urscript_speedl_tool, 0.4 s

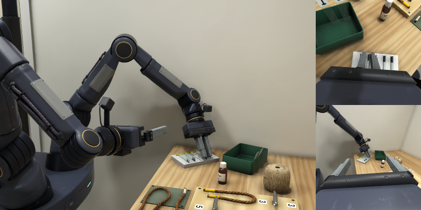R -37 258 856, 56 7 83, 83 -13 -54, 110. L 176 439 1149, 25 81 -53, -90 -1 -44, 14. Camera 472, 0 22 98, 100 0 0

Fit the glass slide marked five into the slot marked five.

speedl(in_tool([0.000, 0.000, 0.000, 0.00, 0.00, 0.00]), a=5) # right
rq_move(0) # right
speedl(in_tool([0.000, 0.000, 0.000, 0.00, 0.00, 0.00]), a=5) # left
rq_move(255) # left
